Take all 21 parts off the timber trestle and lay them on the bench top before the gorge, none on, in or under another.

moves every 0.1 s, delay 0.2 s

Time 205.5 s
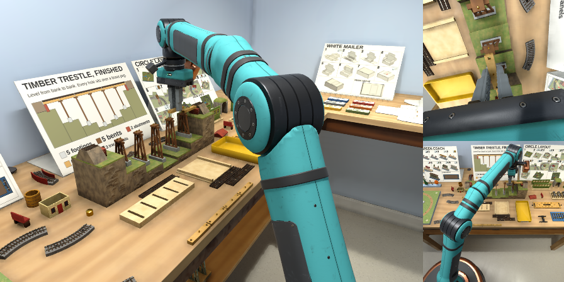C522 R471571496500600500415500553013

R542508466
R547513463
R549517462
R549519462
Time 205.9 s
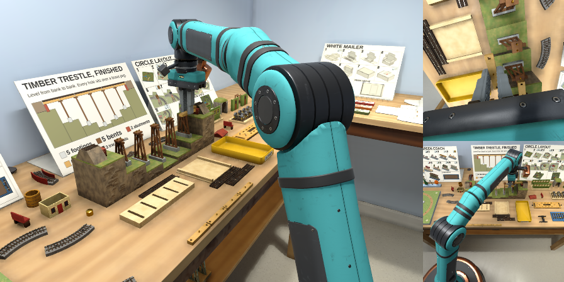C522 R482573487499600500415499553013

R549519461
R549520461
R548521462
R547523463
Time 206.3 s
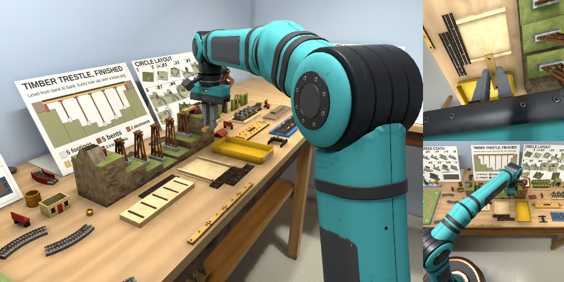C522 R500580473499600500415499553013

R546525463
R545528464
R542533466
R538537470
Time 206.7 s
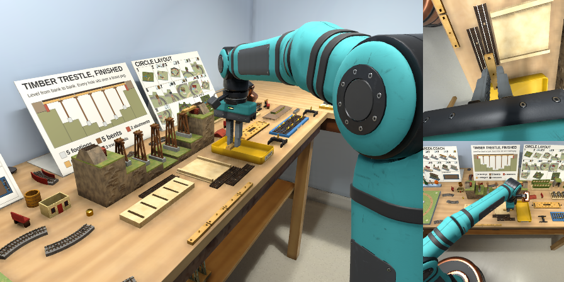C522 R517590460499600500415499553013

R528536478
R518533486
R508524493
R503516497
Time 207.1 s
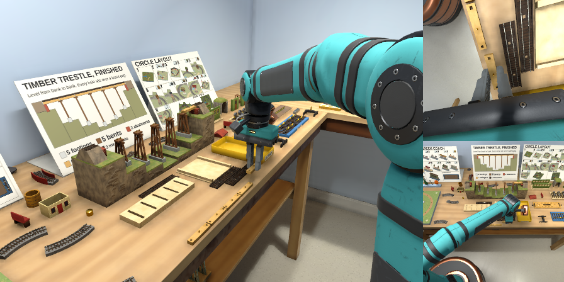C522 R530603450499600500415499553013

R501507498
R500502499
hold
hold
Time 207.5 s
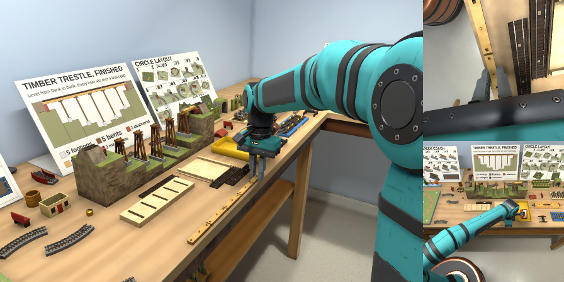C522 R532609449499600500415500553013

hold
hold
R499500500
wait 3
R500500499501500500515
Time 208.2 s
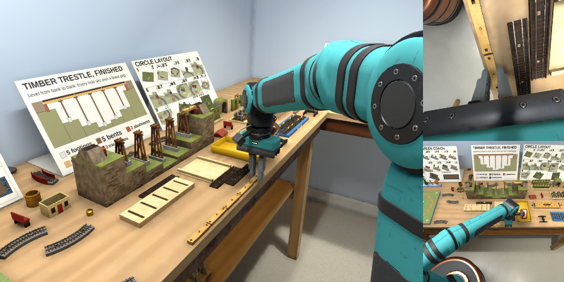C522 R531609449500600500415500553013

R500500499501500500510
hold
hold
R500498499
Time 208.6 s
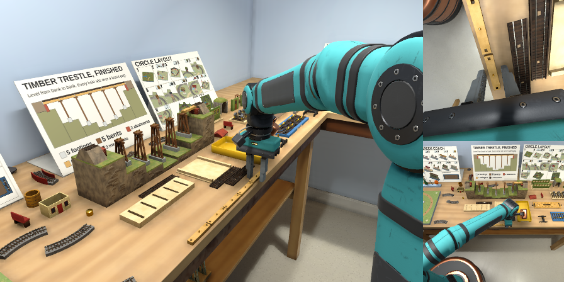C522 R531609449500600500415500553023

R500492499
R500485500
R497480503
R493477508
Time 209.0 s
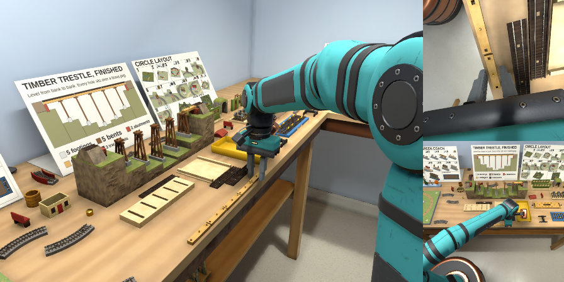C522 R531608449500600500415499553023

R484473519
R475467529
R468464536
R466463539
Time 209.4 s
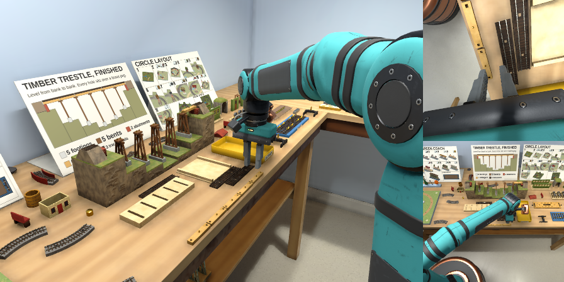C522 R527599454500600501415499553023

R466462540
R465463541
R464463541
R464464541
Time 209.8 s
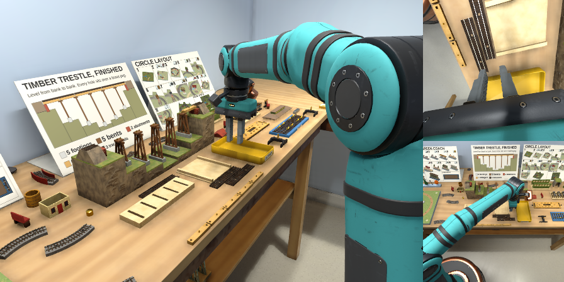C522 R515586468500600500415500553023

R464465541
R465466542
R463468543
R463470544
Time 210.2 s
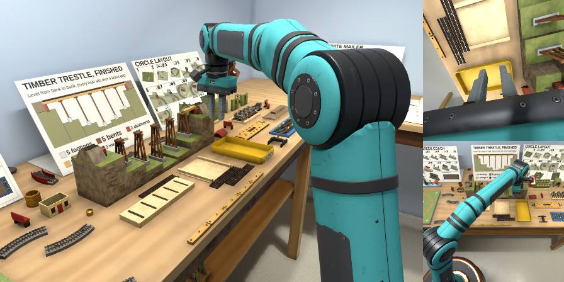C522 R502573484500600500415500553023

R462475545
R463482544
R468499537
R476516528
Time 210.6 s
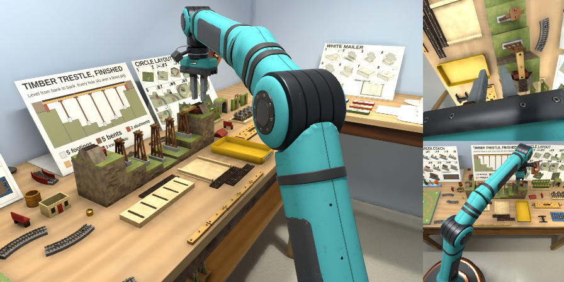C522 R487563500500600500415500553023

R487529515
R495533506
R500527500
R501518499
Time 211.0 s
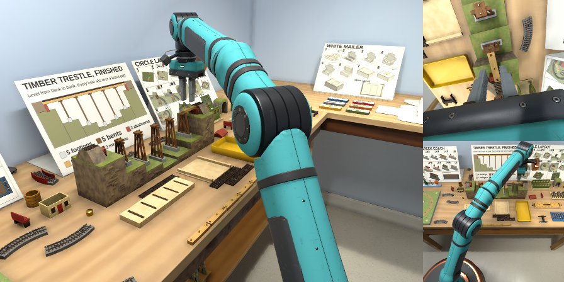C522 R479569510500600500415500553023

R501508499500500500500
hold
hold
hold
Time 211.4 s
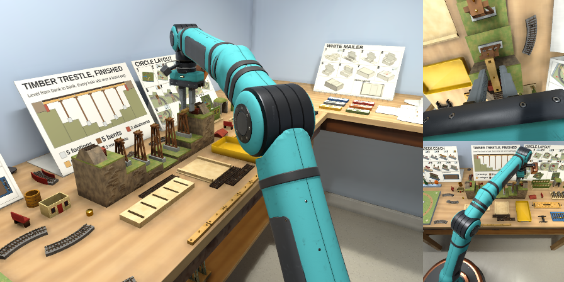C522 R479576510500600500415500553023

hold
hold
R502498499
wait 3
R502498499500500500486
hold
hold
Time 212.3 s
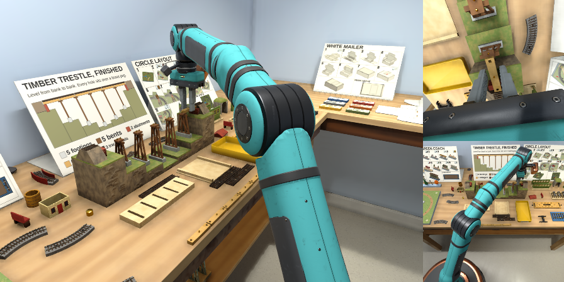C522 R479576510500600500415500553023

hold
R501498499500500500496
R501494499500500500504
R501490499
R501488499
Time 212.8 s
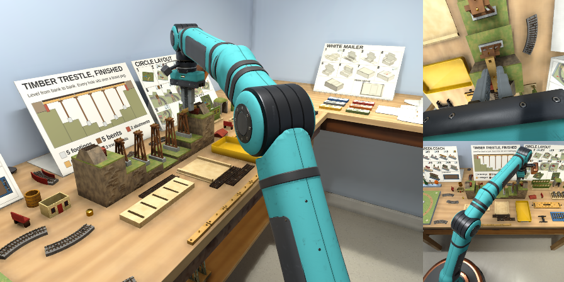C522 R479576510500600500415500553013

R501489499
R501493499
hold
R501497499
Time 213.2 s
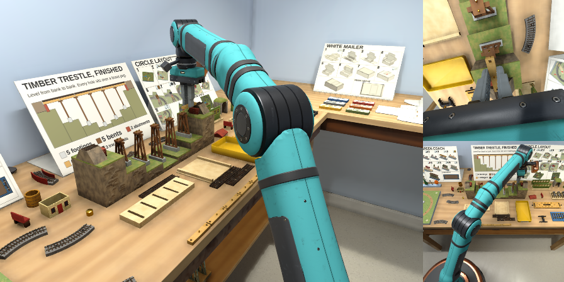C522 R479572510500600500415500553013

hold
hold
R501493499
R502488498
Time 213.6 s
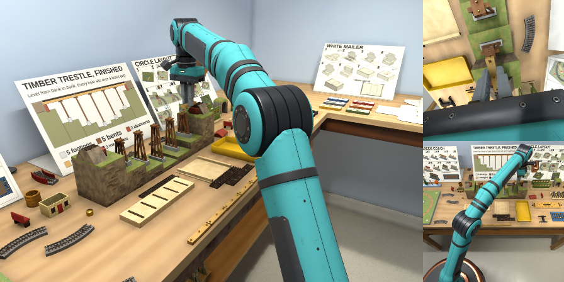C522 R479572510500600500415500553013

R508489493
R517494487
R531501476
R542507467
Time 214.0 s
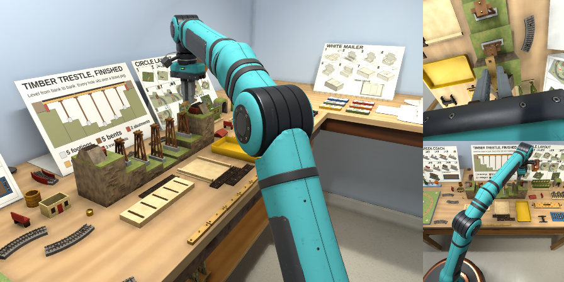C522 R481569509500600500415500553013

R549511461
R551513460
R551514460
R552515460
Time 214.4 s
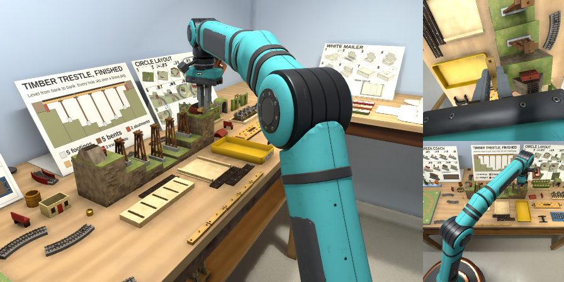C522 R496572497500600500415500553013

R552515460
R552516460
R551518461
R549521461
